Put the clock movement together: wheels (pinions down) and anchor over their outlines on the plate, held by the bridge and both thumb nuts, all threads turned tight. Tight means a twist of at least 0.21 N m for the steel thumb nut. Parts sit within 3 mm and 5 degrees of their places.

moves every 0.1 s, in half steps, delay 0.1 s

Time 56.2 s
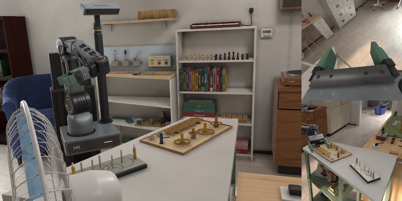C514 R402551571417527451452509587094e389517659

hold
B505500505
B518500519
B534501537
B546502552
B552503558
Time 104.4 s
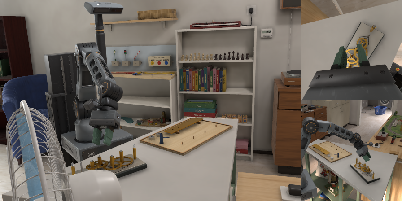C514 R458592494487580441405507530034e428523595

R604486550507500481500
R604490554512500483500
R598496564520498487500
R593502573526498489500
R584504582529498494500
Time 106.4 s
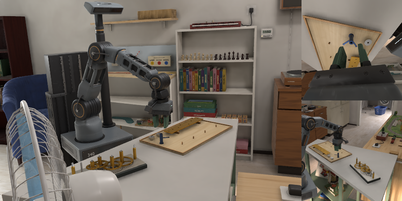C514 R508604561500600500407500536034e442524605

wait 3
R498512498
R499526496
R499540496
R498546498
R496542497
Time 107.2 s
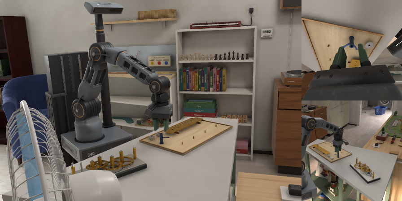C514 R508610560500600500407500536034e444525604

R498532498
R500516500
hold
hold
R500500500500500498466
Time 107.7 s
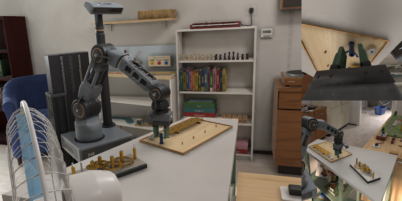C514 R508616560500600500407500536034e446526603

hold
R498500500500500500500
hold
hold
hold
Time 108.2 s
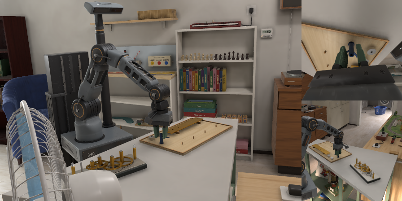C514 R507616560500600500407500536017e445526603

hold
R500500500
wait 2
R500486500
R500470500
R500442500
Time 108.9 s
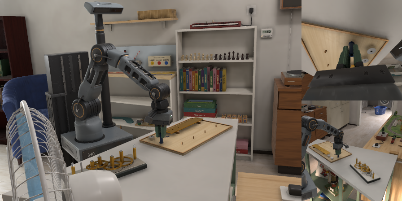C514 R508613560500600500407500536012e445526603

R498418498
R490404487500502500500
R476404470500504500500
R454430449500508500500
R435458431500510500500
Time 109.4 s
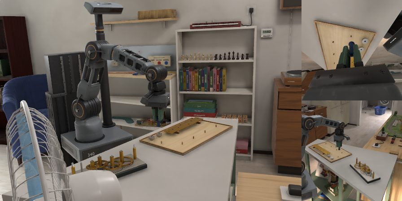C514 R502591554500600500408500539012e437522606

R426482419500512500500
R424494419500512500500
R422502419500512502500
R422502417500512502500
R422500417500514500500
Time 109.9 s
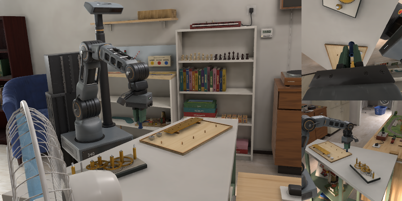C514 R482589533500600500413500549012e432523600

R420500419498514500500
R420500421498512500500
R422500421500512502500
R422500421500512502500
R422500419500512500500
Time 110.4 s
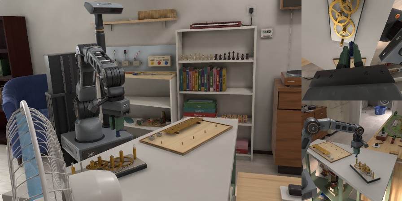C514 R461589512500600500419500558012e428526589

R420500419500514500500
R420502417498514500500
R424502421498512500500
R429504426500510500500
R447518442500508502500
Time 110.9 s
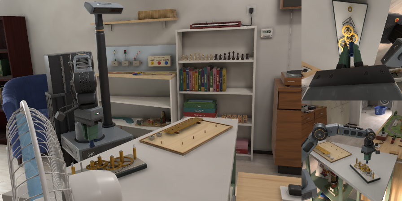C514 R440589491501600500426500567012e424535574

R465532461500506502500
R482534481498504500500
R493530493
R500518500
hold
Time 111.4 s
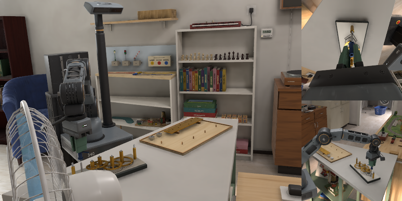C514 R435597486500600500428500570012e422539570

hold
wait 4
R498508502
R496516503
R496520503
R498524502
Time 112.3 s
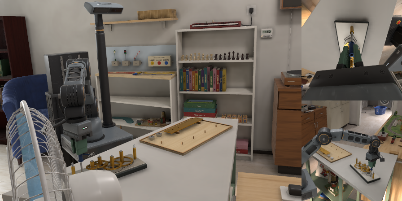C514 R435599486500600500428500570012e422539570

R500534500
R500546500
R500546500
R500542500
R500530500
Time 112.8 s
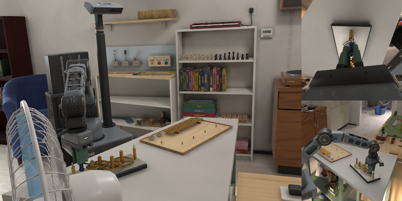C514 R435609486500600500428500570012e422541568

R500518500
hold
hold
R500500500
hold
R500500500500500500524
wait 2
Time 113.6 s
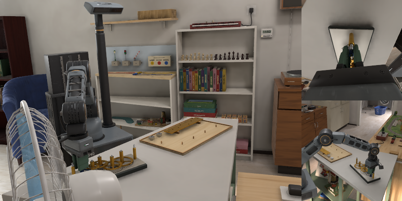C514 R435612486500600500428500570012e422541568

hold
hold
hold
hold
hold
R500488500
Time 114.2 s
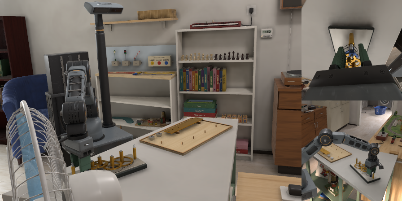C514 R435612486500600500428500570036e422541568

R500472500
R504444503498500500500
R513426510494500499532
R539432527482500496500
R567452545471500492500
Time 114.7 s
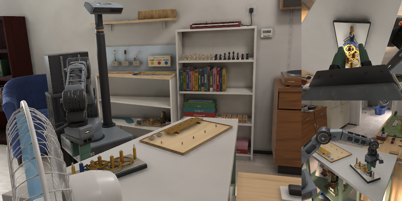C514 R438599489502600494428505569036e423535574

R585470556463500487500
R592480555462500485500
R596486549464500481500
R603488544467498477500
R606488538469498476500
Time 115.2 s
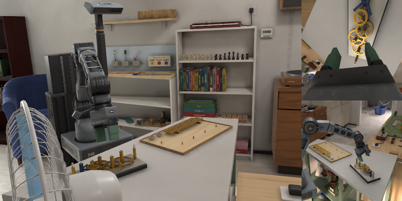C514 R463593502516591462431538562068e425522596

R606488536473498474500
R606490538481496475500
R605492542489496478500
R603494548498496484500
R599496558504496486500
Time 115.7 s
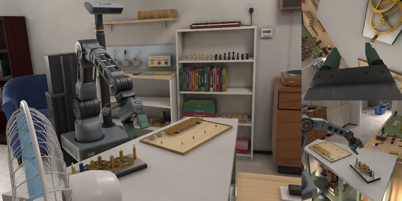C514 R491590513534580450440559553068e428521603

R592496565508494487500
R587498570510494487500
R583500576510494489500
R580502581512494489500
R573502589512494489500
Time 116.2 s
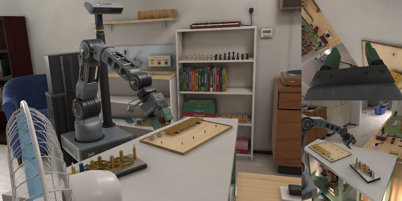C514 R514590532545579458444561555068e433521607

R566502592513496492500
R560504597515496496500
R553504600518494500500
R545506603521494509500
R536508606522496515500
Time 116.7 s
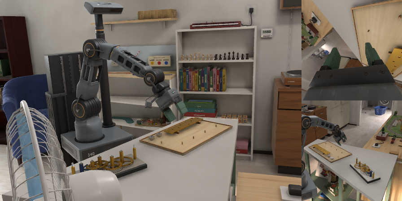C514 R529591558547583472442554561068e436521612

R527512611523498521500
R521512612525498526500
R513512613522498529500
R509514612520498531500
R511514611518498535500
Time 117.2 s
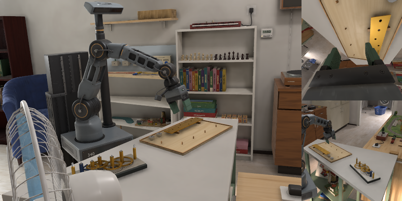C514 R535594587527596490432527568068e443522616

R518516607517498539500
R520520589512500534500
R519526569508500527500
R513538542506500517500
R508548519503500508500
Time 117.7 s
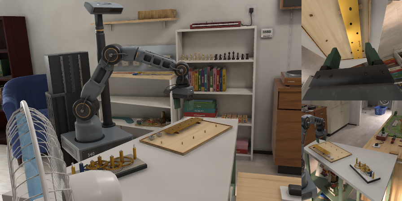C514 R539601608501600499428501570068e457529619

R501542504502500502500
R500532500
R500518500
hold
hold
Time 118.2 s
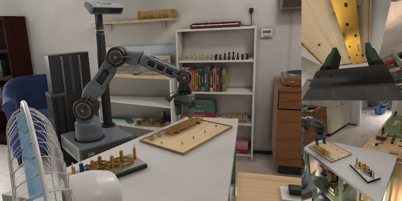C514 R540608609500600500428500570068e460531619

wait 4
R500508500
R498518502
R498534502
R497544504500498500500
R500548502
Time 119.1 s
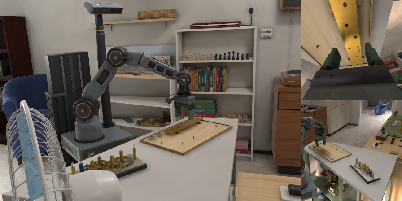C514 R539613609500600500428500570068e461532619

R500542502
R500532502
R500522500
R500510500
hold
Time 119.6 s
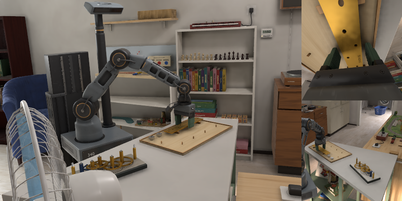C514 R539622610500600500428500569068e464534619

hold
R498500500500500500460
R498500500500500500460
R500500500500500500460
hold
R500500500500500500460
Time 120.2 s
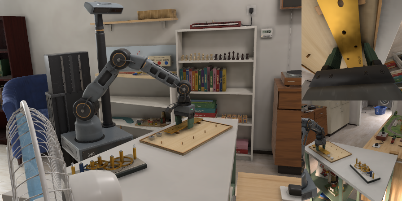C514 R539622610500600500428500569054e464534619

R500500500500500500460
R500500500500500500490
R500500500500500500490
R500500500500500500490
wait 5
R500486500
R500468500
R500436498
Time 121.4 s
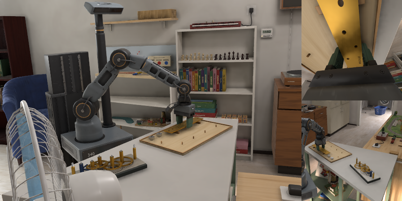C514 R539620610500600500428500569050e463534619

R497410494
R489398476500502500500
R478402457
R463430430500504500500
R451458413500504500500
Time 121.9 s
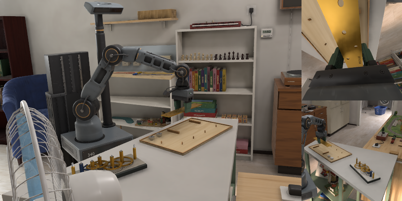C514 R535597601500600500429500570050e453527617

R445482402500506500500
R443492399500506500500
R441498399500506500500
R441498399500506500500
R441498399
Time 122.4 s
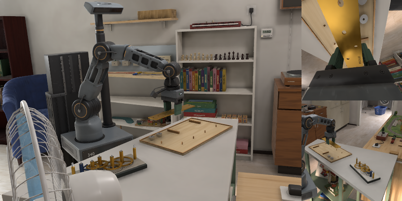C514 R520595575501600500432500574050e445524610

R441498401500504502500
R439498401500506502500
R436498403498506500500
R432500406498506500500
R430498408500506500500
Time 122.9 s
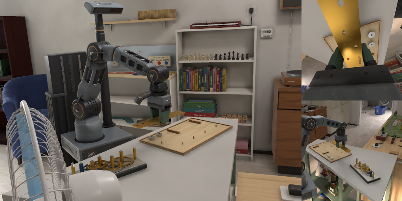C514 R503595550500600500436500577050e440524603

R427498410500506500500
R423498413
R423498415498504500500
R425498413500506500500
R425498409500506500500
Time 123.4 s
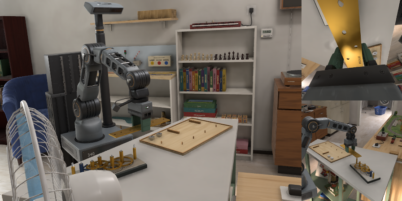C514 R483595526501600500439500579050e435526594

R428498408500506502500
R430498408498506502500
R434498406498506500500
R438500407500506500500
R443506416500504500500
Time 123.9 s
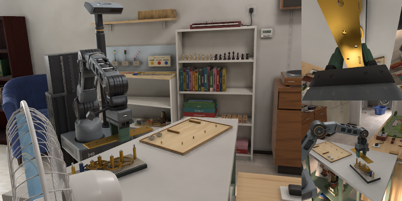C514 R464595502500600500444500583050e432533580

R460522438
R475534462498502500500
R490538485
R499530496
R502516500
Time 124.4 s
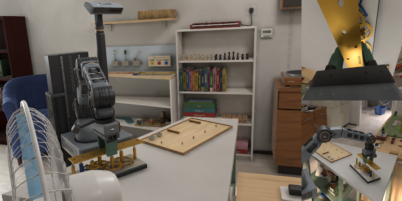C514 R458603493500600500445500583050e431539572

hold
R500498502
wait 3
R500496500
hold
hold
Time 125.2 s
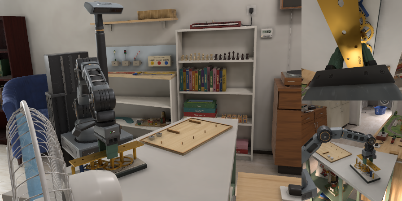C514 R458604493500600500445500583050e431539572

R493498509
R487500520
R482502526500502500500
R482504526
R488508517
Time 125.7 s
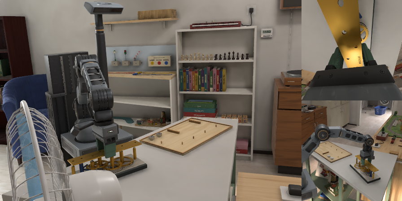C514 R455605497500600500445500584050e430535576

R495510507
R500514500
R500514500
R500512500
R500508500
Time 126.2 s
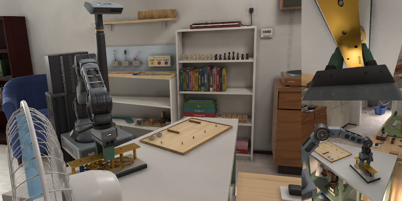C514 R454609498500600500445500584050e429535576

hold
hold
hold
R500500502500500500512
hold
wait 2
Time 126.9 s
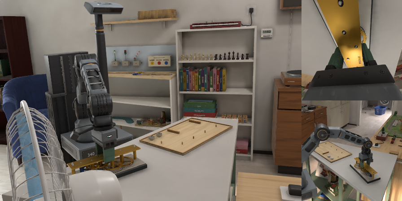C514 R454610498500600499445500584050e430535576

R500500500
hold
hold
hold
R500488500
R502470500
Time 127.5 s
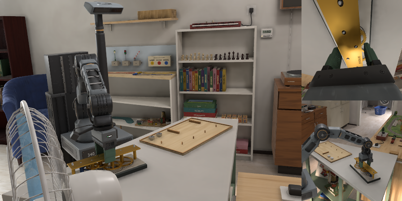C514 R454609498500600500445500584062e430535576

R513446506494500497500
R530434516489500494478
R558442532475498489500
R583462545466498481500
R598476552465498477500
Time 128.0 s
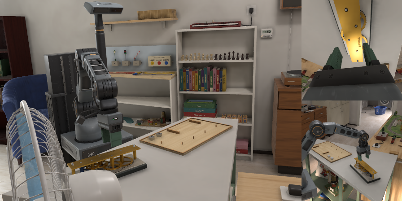C514 R466596504508598484445518582050e429527588

R602482552467498475500
R602486554473498478500
R596488563481498479500
R589494573492496483500
R580498581502496488500
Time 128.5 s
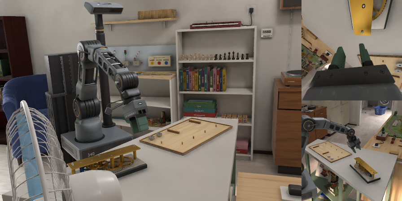C514 R492592520527590464450545574040e430521603

R568502592510496497500
R557506599516496502500
R544510607521496509500
R533512611524498515500
R521512616526498520500
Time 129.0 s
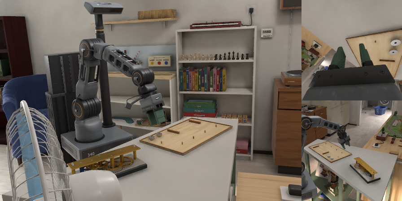C514 R506594546524594478447532578040e432520609

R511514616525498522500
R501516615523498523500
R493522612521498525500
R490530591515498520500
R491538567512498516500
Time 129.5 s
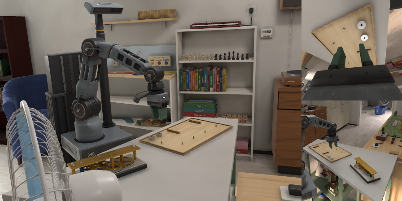C514 R507599575506600495442507581040e433519614

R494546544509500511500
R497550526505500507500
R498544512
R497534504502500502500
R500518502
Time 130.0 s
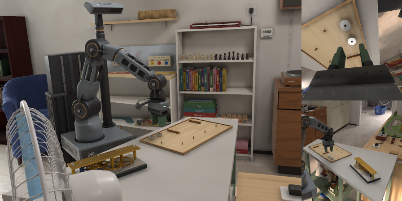C514 R506610582500600499442500581040e438521613

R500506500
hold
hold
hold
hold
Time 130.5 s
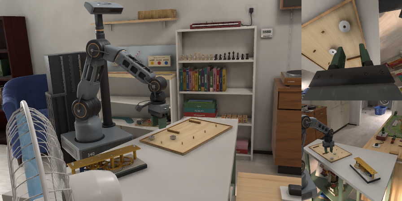C514 R506611582500600500442500581040e438521613

hold
R509504493500504500500
R522508483500508500500
R543514467500512500500
R554520459500516500500
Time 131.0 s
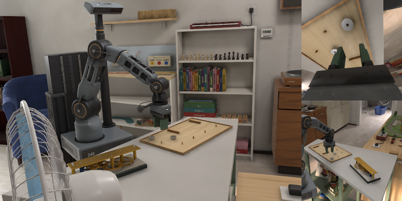C514 R511613578500600500446500584040e443523611

R549530464500516498500
R536534475500512498500
R518532486
R507530495
R500518500
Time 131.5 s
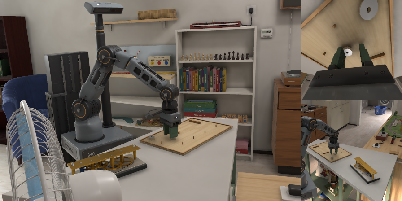C514 R519620572501600500453501588040e452529605

R498516502500500502460
hold
hold
hold
hold
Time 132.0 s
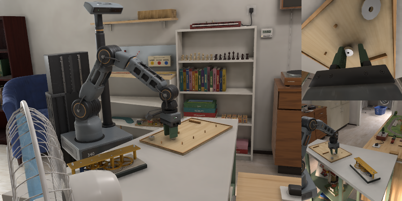C514 R519620572502600498454502589025e452529606

hold
hold
hold
hold
hold
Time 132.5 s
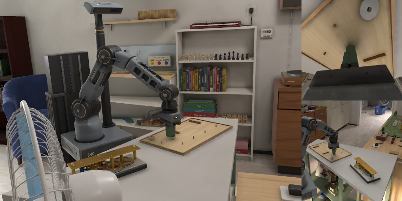C514 R519620572501600499453501588000e452529606

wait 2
R498506502
R498496502502500502540
R500480500
R500464498
R501464496
R503472496
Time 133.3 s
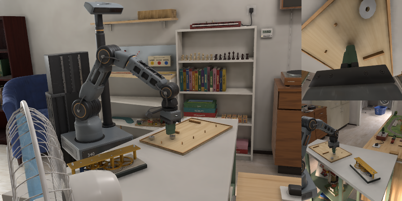C514 R519615572500600500453500589003e450528606

R503484496
hold
hold
hold
hold
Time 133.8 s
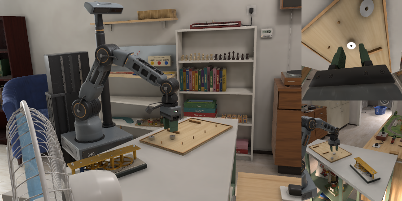C514 R519612572500600500453500588040e450527606

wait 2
R502510500
R506520503
R508532503
R508538501
R506536501
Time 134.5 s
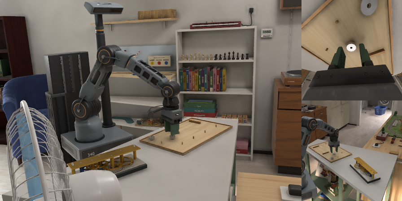C514 R521618572500600500453500589040e453529605

R502528500
R500514500
hold
hold
R500500500500500500460
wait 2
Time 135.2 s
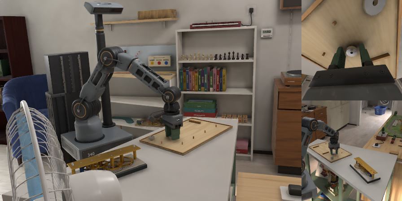C514 R521622572500600500453500588040e454530605

hold
hold
hold
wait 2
R500486500
R500470500
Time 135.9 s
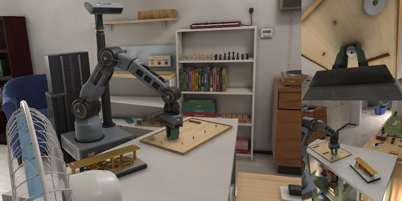C514 R521621572500600500453500588026e454530605

R500444500
R498422498
R491404489500492500500
R481402473500482500500
R465420449500466500500
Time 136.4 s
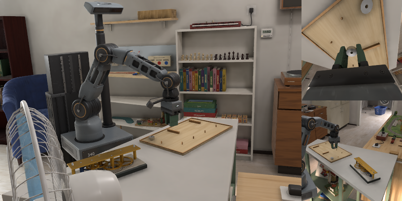C514 R519601570500600500448500585026e447526607

R449444429500452500500
R440472417500442500500
R437490413500438500500
R436500409500436500500
R436500409500436500500
